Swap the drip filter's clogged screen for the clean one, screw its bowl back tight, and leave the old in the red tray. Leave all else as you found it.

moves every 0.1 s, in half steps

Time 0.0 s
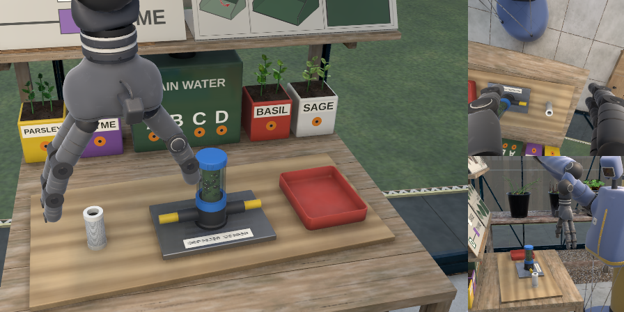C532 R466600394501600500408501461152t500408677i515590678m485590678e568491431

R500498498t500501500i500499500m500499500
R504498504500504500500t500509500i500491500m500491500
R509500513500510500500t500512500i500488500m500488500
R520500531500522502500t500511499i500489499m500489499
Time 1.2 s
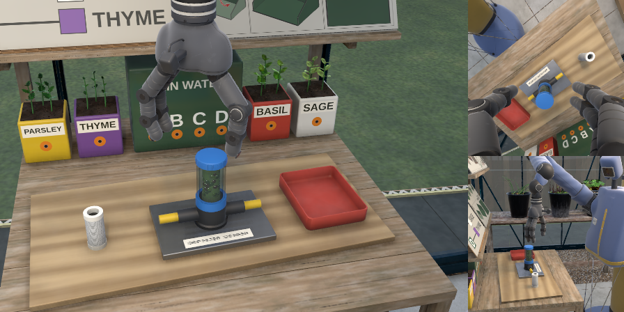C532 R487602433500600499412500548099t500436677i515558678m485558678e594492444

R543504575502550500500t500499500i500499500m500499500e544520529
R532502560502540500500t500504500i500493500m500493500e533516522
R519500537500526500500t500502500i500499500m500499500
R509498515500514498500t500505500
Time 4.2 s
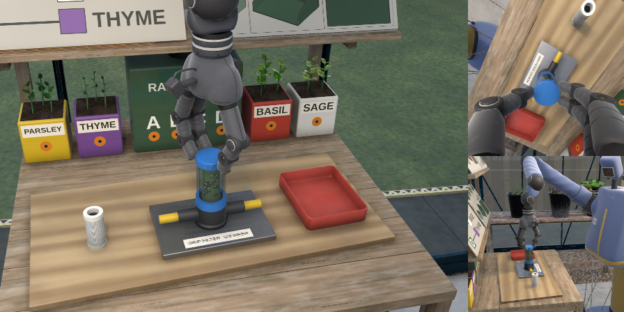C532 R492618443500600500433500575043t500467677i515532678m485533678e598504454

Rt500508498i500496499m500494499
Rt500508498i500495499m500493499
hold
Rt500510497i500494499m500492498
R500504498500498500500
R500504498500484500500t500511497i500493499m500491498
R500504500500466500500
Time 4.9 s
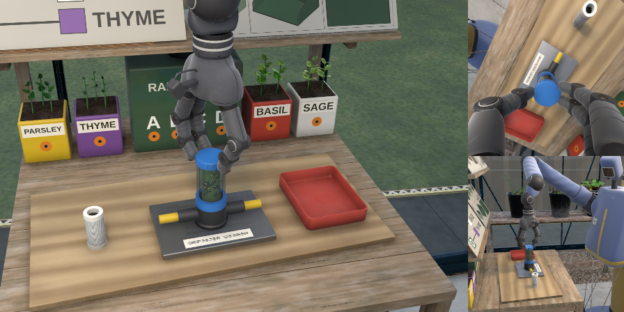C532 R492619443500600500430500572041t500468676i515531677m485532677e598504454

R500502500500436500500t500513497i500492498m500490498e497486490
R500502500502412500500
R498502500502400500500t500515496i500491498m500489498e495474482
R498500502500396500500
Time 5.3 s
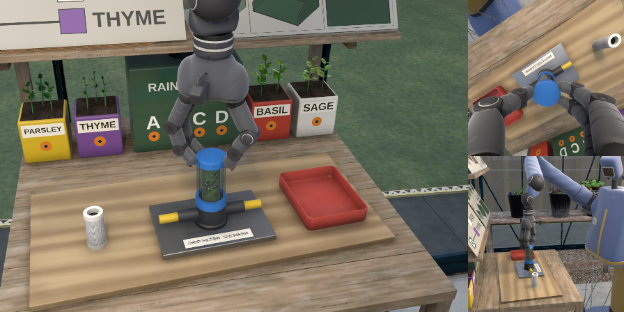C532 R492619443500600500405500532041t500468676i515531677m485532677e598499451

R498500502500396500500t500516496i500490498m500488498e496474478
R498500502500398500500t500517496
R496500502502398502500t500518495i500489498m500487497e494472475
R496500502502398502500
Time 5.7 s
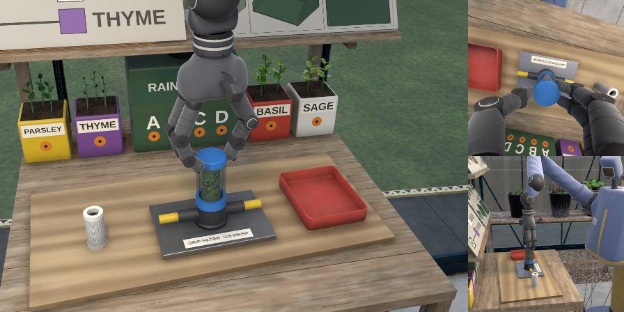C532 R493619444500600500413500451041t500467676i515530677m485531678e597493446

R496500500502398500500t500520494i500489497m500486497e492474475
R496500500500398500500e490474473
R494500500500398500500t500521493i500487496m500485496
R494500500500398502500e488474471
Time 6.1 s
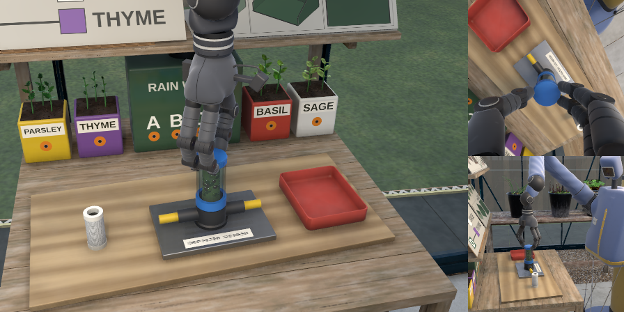C532 R493618444501600500460500408040t500468676i515530678m485532678e595486439

R494500498502396502500t500523493i500486496m500484496
R494500498502394502500
R492498497502394500500t500524492i500485496m500482495e482474465
R492498495500394500500e479472460
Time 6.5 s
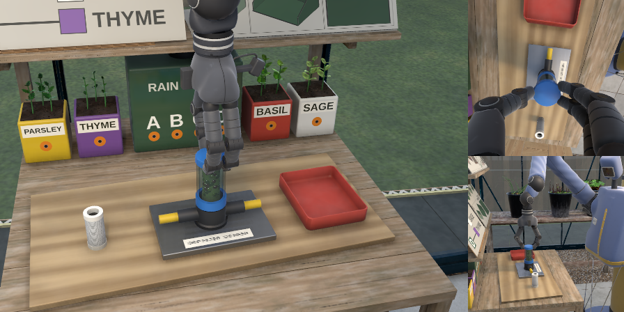C532 R492618444500600500535500406040t500468676i515530677m485532678e593480432

R494498494500394500500t500524492i500483495m500481495e481472461
R494498494502396502500
R494498494502394502500e483476463
R496498494500394502500
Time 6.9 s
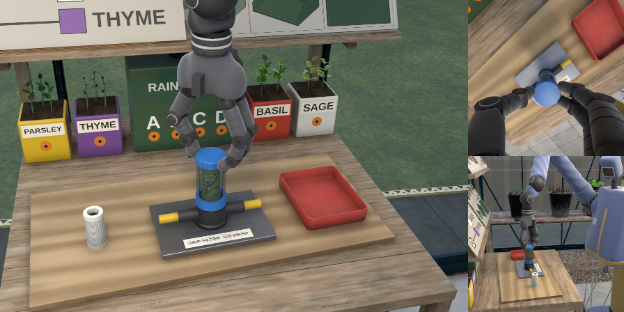C532 R492618444500600500594500466040t500468676i515531677m485532678e589474423

R497498492500394500500e477478458
R497498492502394502500e477478454
R497498492502394502500e477478456
R498498494500394502500e479482460
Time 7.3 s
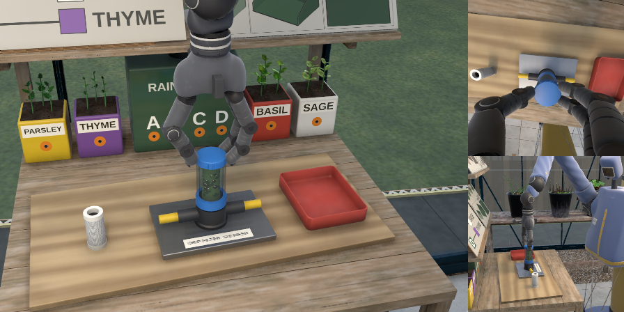C532 R492618444500600500591500541040t500469676i515531678m485532678e584469413

R500498494500394500500
R500498494500394500500
R500498494500394502500
R500498496500392502500e475488458
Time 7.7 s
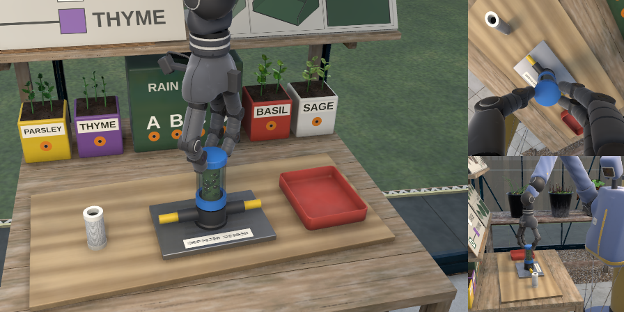C532 R492618443500600500536500593040t500469676i515531677m485533678e579465403

R500498496500404502500e478492468
R500496498500430500500e500502506
R500498498500458500500e516510531
R498498498500482500500
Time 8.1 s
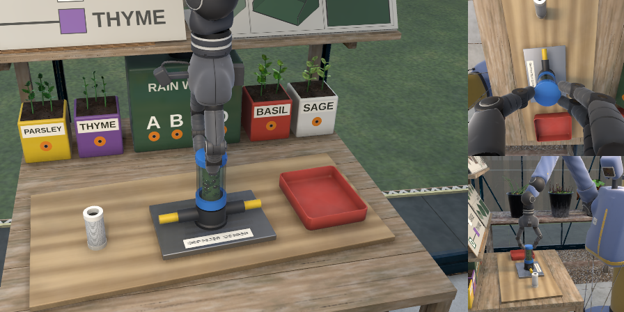C532 R492618443500600500483500599040t500469676i515531677m485532678e578464401

hold
R498498498500500500500
hold
Rt500514496i500489497m500488497
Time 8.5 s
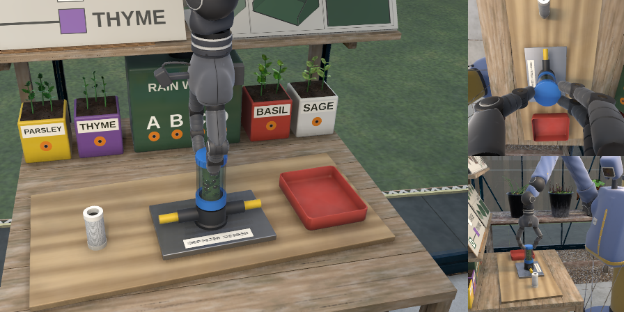C532 R492618443500600500481500598040t500469676i515531678m485532678e579464402

R498498498500504500500t500502500i500498500m500498500e508508523
R498498498500506500500t500499500i500501500m500501500e514510531
R498498498500506500500t500498500i500503500m500502500e512512531
R498498498500506500500t500497500i500504500m500504500e510512527
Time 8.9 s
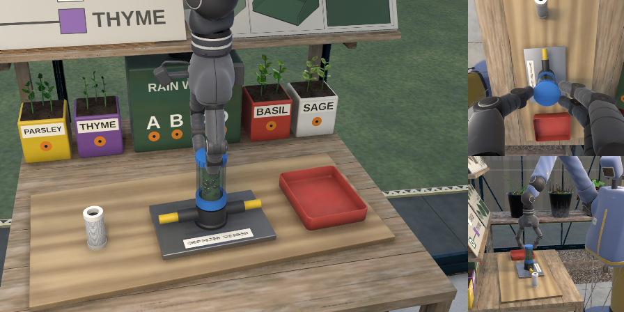C532 R492618443500600500484500599045t500466677i515533678m485535678e581466406

R498498498500506500500t500495500i500506500m500506500e510512527
R500498498500512500500t500494500e515516537
R500498498500524500500t500496500m500502500e524526558
R500500498500544500500e536544585
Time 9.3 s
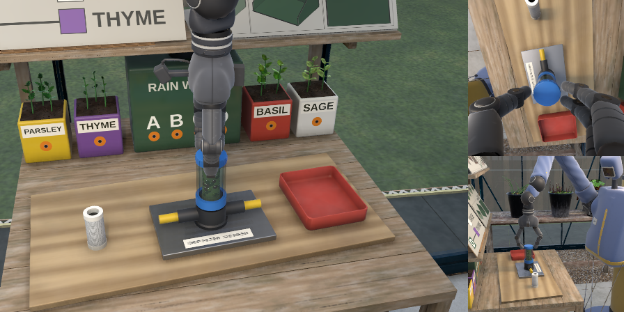C532 R492618443500600500498500600055t500460677i515538678m485539678e585469414

R498500498500572500500e536554591
R498500498500594500500
R498498498500600498500
R498498498500602498500
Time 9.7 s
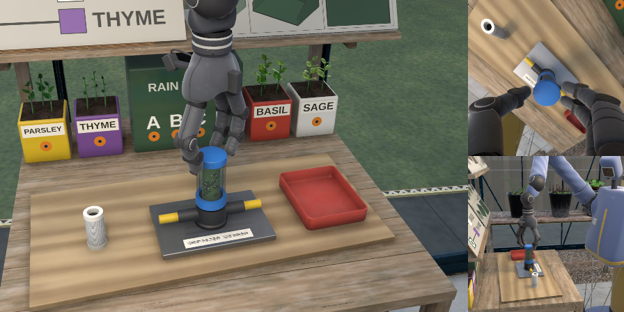C532 R492618444500600500561500579055t500460677i515538678m485539678e592478429

R498500498500604500500e509532541
R498500500500604500500
R498498498498604500500
R498500498498604500500e507534537
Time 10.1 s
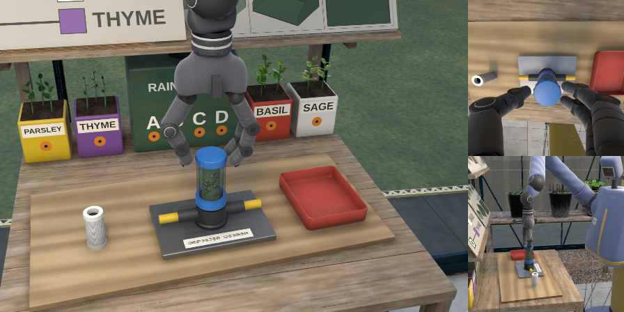C532 R492618444500600500597500523055t500460677i515538678m485539678e595484437

R500498500500604500500
R498498498500604498500
R498500498500602498500e502534530
R500502498500600498500
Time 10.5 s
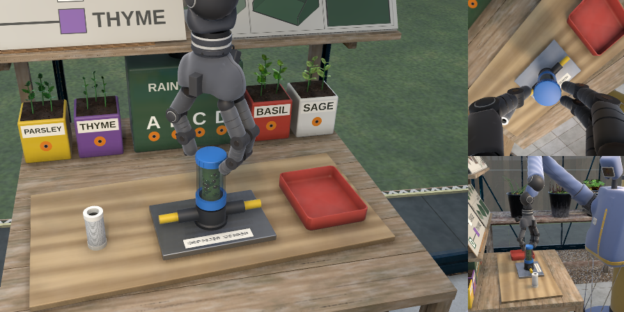C532 R492618444500600500581500441055t500460677i515538678m485539678e596491444

R500498498500598500500
R500498498500598500500e504532526
R500500498500598500500
R500500496500594498500e499522518
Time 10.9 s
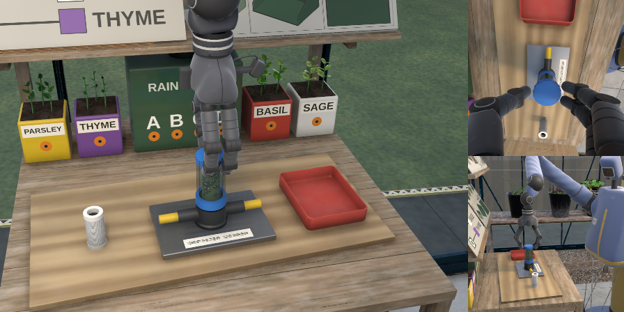C532 R492619444500600500529500404055t500460677i515538678m485539678e598498450

R500498498498588500500e499510508
R498498498498586500500
R500498498500592500500
R500500498500596498500e500530522
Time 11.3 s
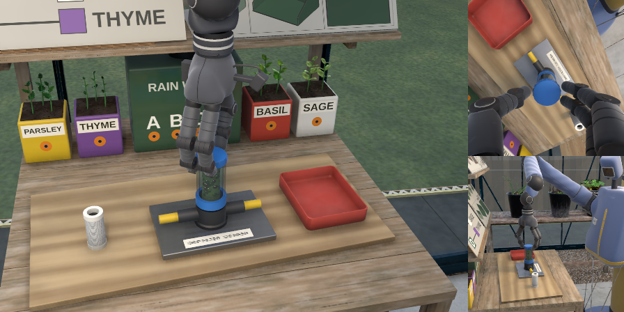C532 R492618444499600500455500410055t500460677i515538678m485539678e598501453

R500500496500600500500
R498498494500598500500e501528518
R500498496500582500500e498504502
R498498496498558500500e495486490
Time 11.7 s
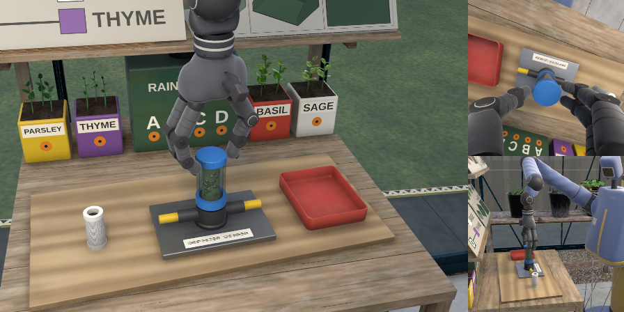C532 R492619444500600500413500451055t500460677i515538678m485539678e599505455

R498498496500532500500
R500498498
hold
hold
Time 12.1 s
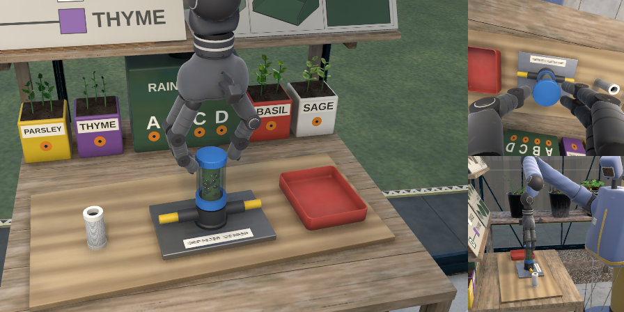C532 R492619444500600500407500464055t500460677i515538678m485539678e599503454

Rt500502500i500499500m500498500
Rt500505500i500495500m500490500
Rm500495500
Rt500505500i500495500m500495500
Rt500505500i500495500m500496500
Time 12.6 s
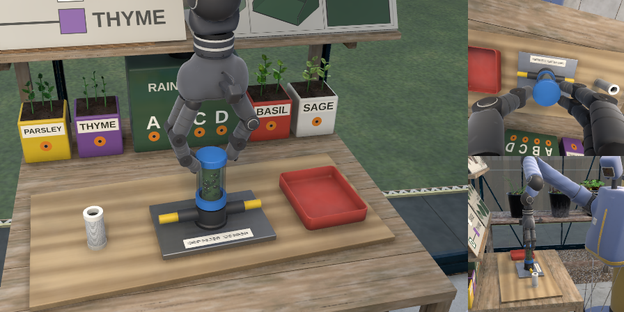C532 R492619444500600500407500464046t500464677i515534678m485533678e599503454

Rt500499500
Rt500506498i500496499m500495499
Rt500516495i500490497m500489497
Rt500525492i500483495m500483495
R500498498500488500500t500525492i500483495m500482495
R498496498500472500500t500525492i500482495m500481494
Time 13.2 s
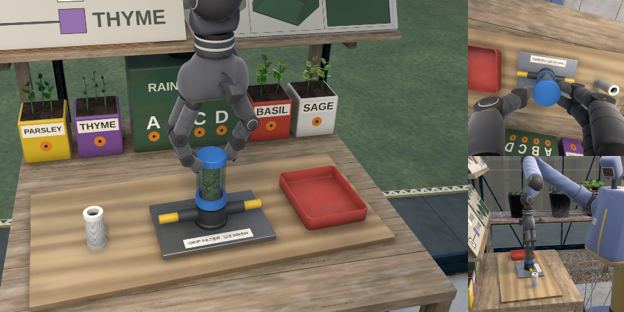C532 R493619444500600500408500461041t500467676i515531678m485531678e599503454

R498496498500446500500t500524492e495484488
R498496498500420500500t500523492
R498496498502404500500i500483496m500482495e494472477
R498496500502400500500
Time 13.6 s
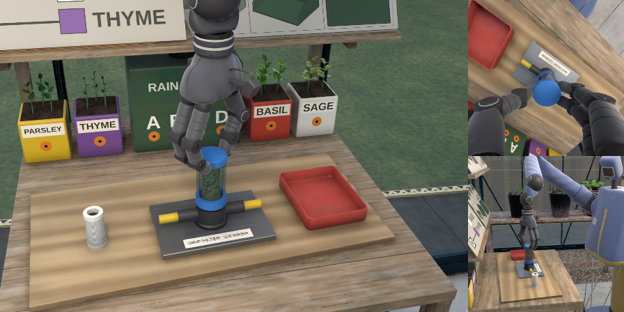C532 R492619444500600500441500419041t500468676i515531678m485531678e598498450

R498496498502400500500t500522493m500483495
R498494498500400500500e494472475
R498494498502400500500
R498494498502400500500t500521493e490470471
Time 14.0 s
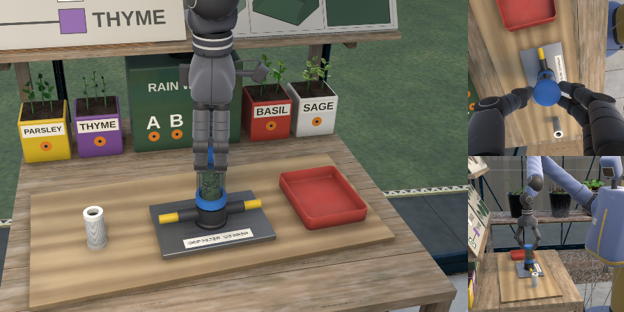C532 R492619444500600500511500401041t500468676i515532678m485531678e597492445

R498494498502400500500i500484495
R498494498502400500500e490470469
R498494498502400502500
R498494498502398502500e490470467
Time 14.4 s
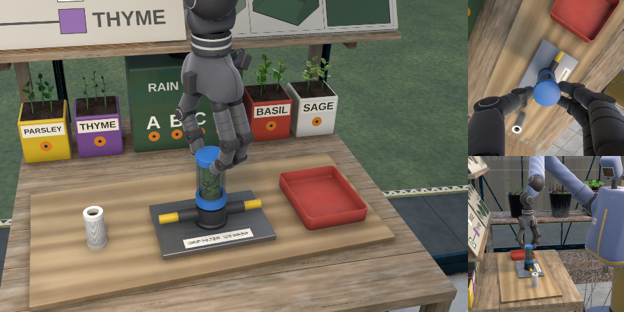C532 R492619444500600500575500434041t500468676i515531678m485531678e595486438

R498494498502396500500
R498492498502396500500
R498492498502394502500e488472465
R498492498500394502500e489470461
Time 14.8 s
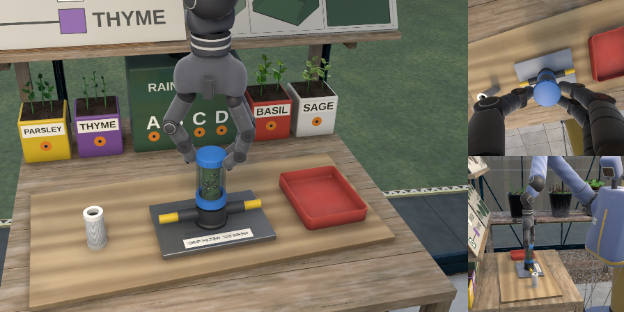C532 R492618444501600500600499496041t500468676i515532678m485531678e592479430

R498492498500394502500e487472461
R498492498502394502500
R498492498502394502500
R498492498502396502500
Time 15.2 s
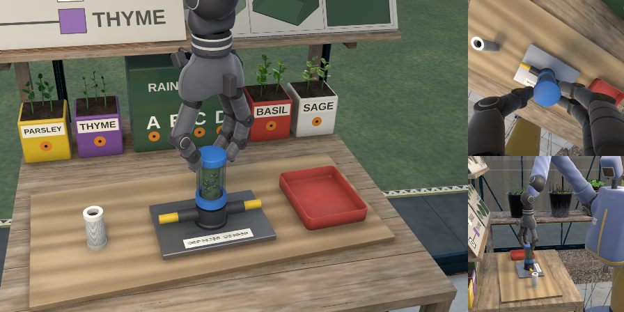C532 R492618444500600500574500568041t500468676i515531678m485531678e588473421

R498492498500396500500e481476459
R498492498500396500500e479476456
R498490498500408502500e488486473
R498490498500434502500e504502504
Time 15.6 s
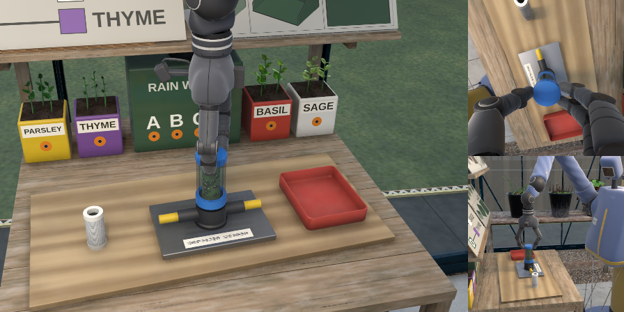C532 R492618443500600500499500600041t500467676i515531678m485531678e585468413

R498492500500460502500e507508513
R498492500500482500500e503504508
hold
R496492498
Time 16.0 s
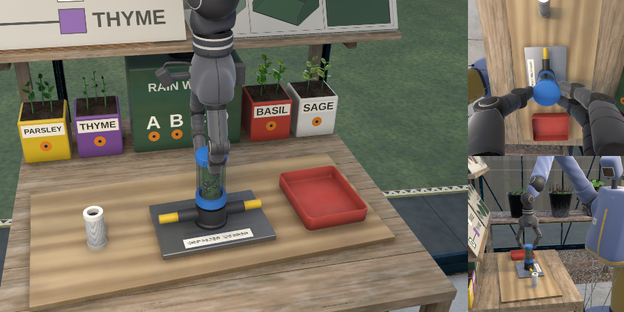C532 R493618444500600500480500598041t500467676i515531677m485531678e586469414

hold
Rt500512497i500491498m500491498
R496492498500504502500t500501500i500499500m500499500
R496492498500506502500t500499500i500501500m500501500
R496492498500508500500t500498500i500503500m500502500e505510516
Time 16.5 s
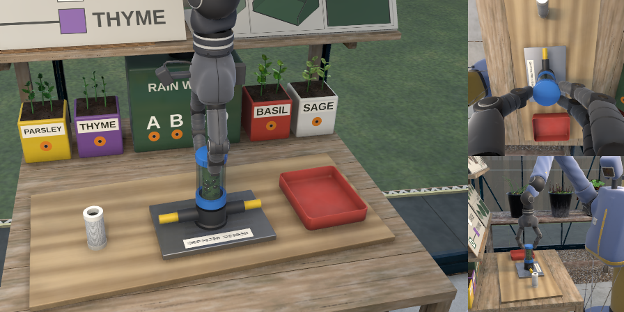C532 R492618444500600500482500598044t500465677i515532678m485532678e586469415

R496494498500516500500t500497500i500504500m500503500e512520535
R498498498500528500500t500496500i500505500m500506500e515524541
R500500498500548500500i500504500m500506500
R500500496500578498500i500503500m500504500
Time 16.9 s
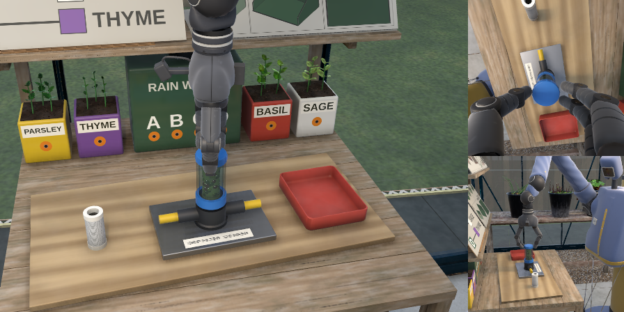C532 R492617444500600500498500600051t500462677i515536678m485536678e589472421

R498498496500598498500
R498498498500604500500t500499500
R498500500500604500500e511532543
R498500498500604500500
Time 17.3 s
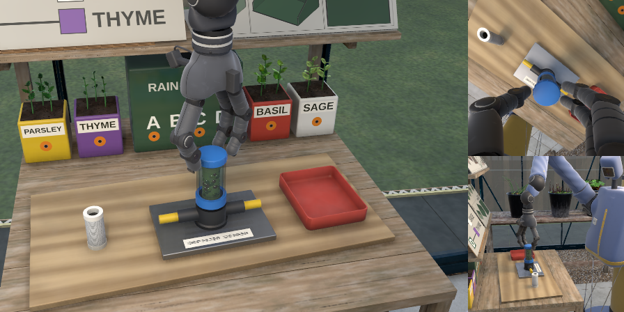C532 R492617444500600500563500578055t500460677i515538678m485539678e593478430

R496498498500604500500
R498498500498604500500e507532537
R500498500498606500500
R500498498500604498500
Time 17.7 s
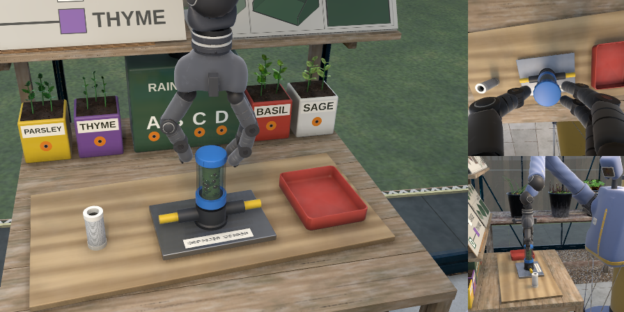C532 R492618444499600500600501501056t500460677i515538678m485539678e595485438

R500498498500604498500
R498500498500602498500e504532530
R500500498500602500500
R500498498500600500500e504530526
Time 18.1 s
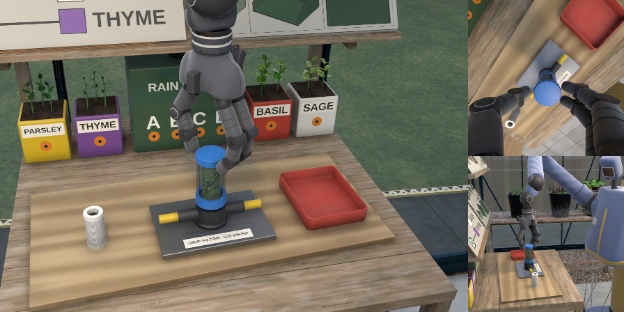C532 R492618444500600500573500432056t500460677i515538678m485539678e597492445

R502498498500598498500
R500498498500598498500
R498500498500594500500e502532526
R500500498498588500500e501514512
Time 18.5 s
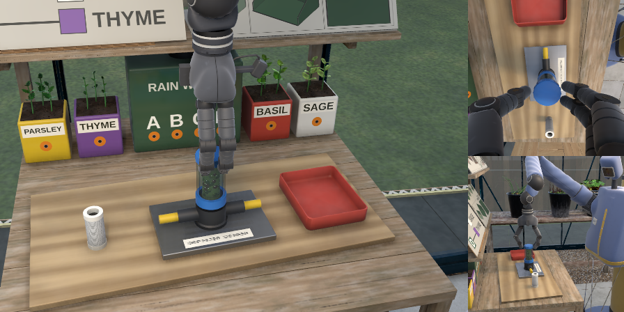C532 R492618444500600500518500402056t500460677i515538678m485539678e598498450

R500498496498586500500
R500498496500592500500e501520514
R502500498500598498500
R500498498500600500500
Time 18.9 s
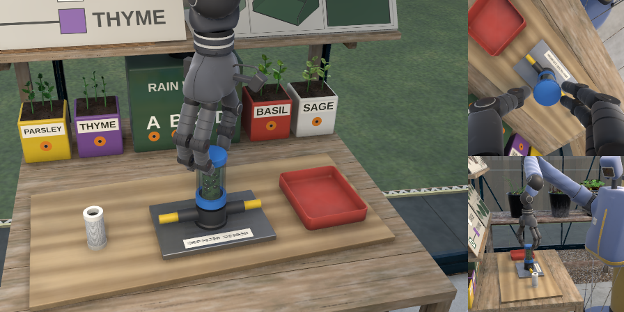C532 R492618444500600500445500416056t500460677i515538678m485539678e599501453

R500498496500598500500e502530522
R500498496500578500500e497512508
R498498496500552500500e496498498
R498498496500526500500
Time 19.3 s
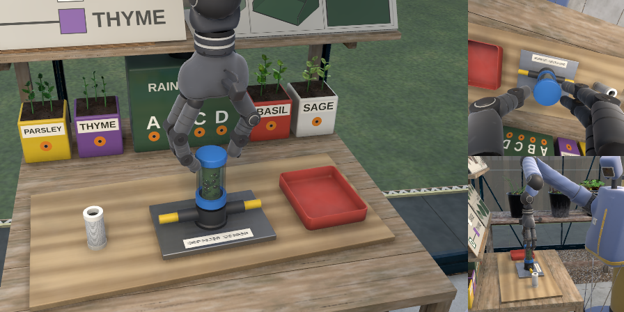C532 R493618444500600500408500460056t500460677i515538678m485539678e599504455

hold
hold
Rt500504500i500497500m500496500
Rt500505500i500495500m500495500
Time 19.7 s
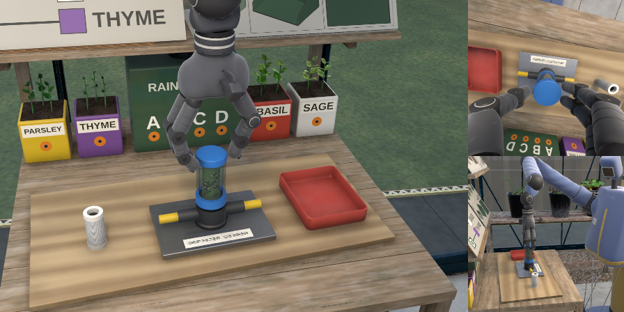C532 R493618444500600500407500464055t500461677i515538678m485538678e599504455

Rt500505500m500495500
Rt500505500i500495500m500494500
Rt500505500i500495500m500494500
Rt500503499i500498500m500497499
Rt500512496i500491498m500491497
Rt500521493i500485496m500485495
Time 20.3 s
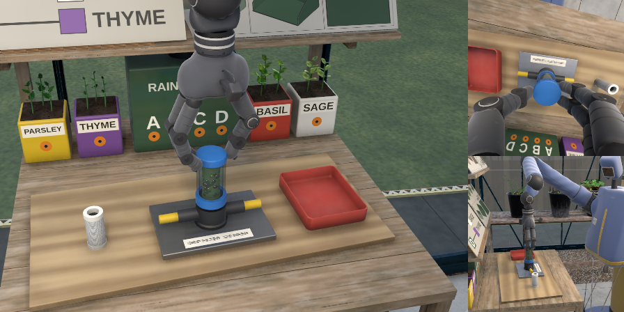C532 R493618444500600500407500463042t500467676i515533678m485532678e599504455

Rt500523492i500483495m500483495
R498496498500486500500t500524492i500482495m500482495
R498496498500466500500
R498496498500440500500e495484488
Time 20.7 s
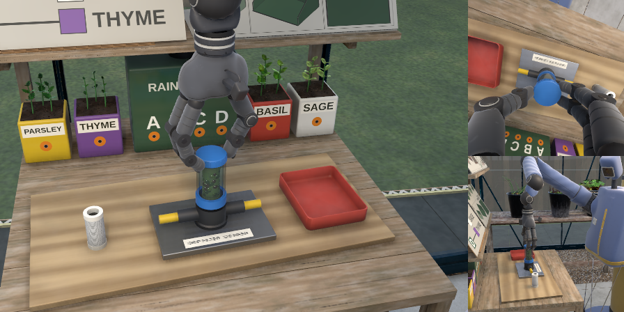C532 R493618444500600500415499448041t500468676i515532678m485532678e599504455

R498496498502416500500t500522492
R496496498502404500500
R496494498500402500500e492472477
R496494498500400500500
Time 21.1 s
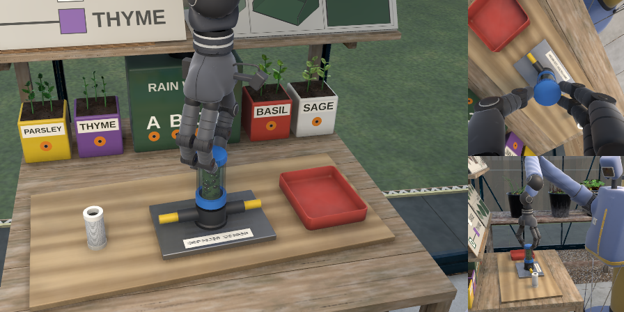C532 R492618444500600499468499405041t500468676i515532678m485531678e598498450

R498494496502398500500
R498494496502398500500e492470473
R498494496502400500500
R498494496502400500500e492470471
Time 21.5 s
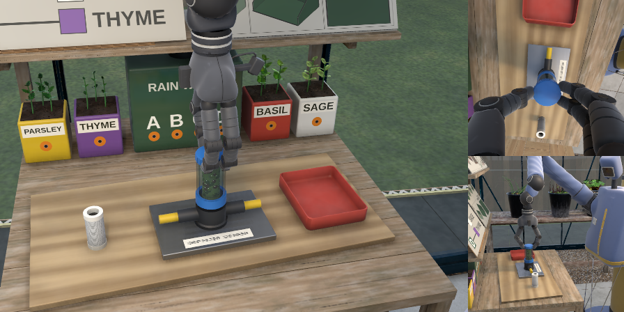C532 R492618444500600500542500409041t500468676i515532678m485531678e596491444

R498494498502400500500
R498492498502400502500e492470469
R498494498500398502500e492470467
R498492498500398500500
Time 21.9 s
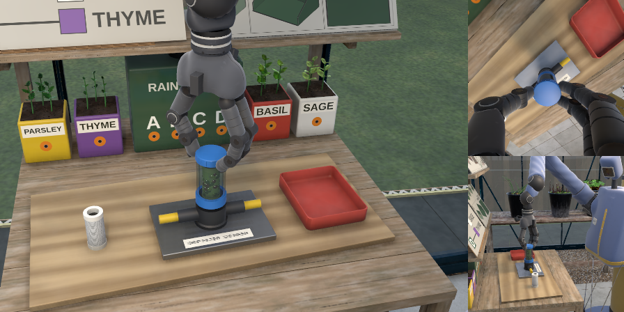C532 R492618444501600499592499462041t500468676i515532678m485531678e594484437

R498492498502400500500
R498492498502398502500
R498492498502394502500t500521493i500483495m500483495e491470463
R498492498502394502500e489470459
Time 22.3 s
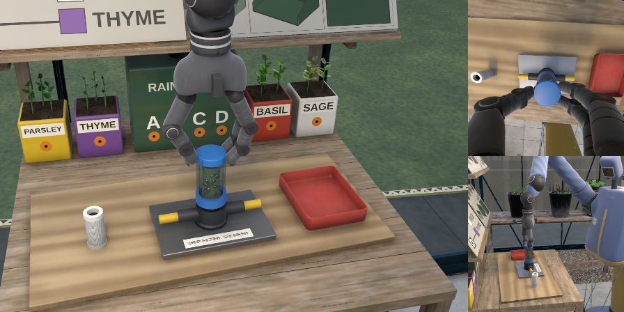C532 R492618444501600500593499536041t500468676i515532678m485531678e592478430

R498492498500396502500e487472461
R498492500500394502500
R498490500500394502500
R498490500502396502500
